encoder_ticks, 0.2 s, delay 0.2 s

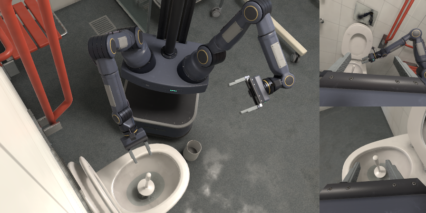R joints -6 46 -1 106 122 15 26, 571 -31 606, 55 53 -65, 62 -78 -11, 65. L joints 41 -2 -11 111 64 98 71, 357 304 906, 53 -84 -7, -80 -53 28, 110. Torso joints 227. Camera 1045 0 2041, -46 0 -89, -16 98 9
1976,2574,2041,3253,3432,2220,2342,65,2509,2028,1925,3309,2780,3161,2854,110,227

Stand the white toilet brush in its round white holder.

1798,2723,1918,3086,3589,2095,2372,65,2509,2028,1924,3308,2780,3163,2854,110,227
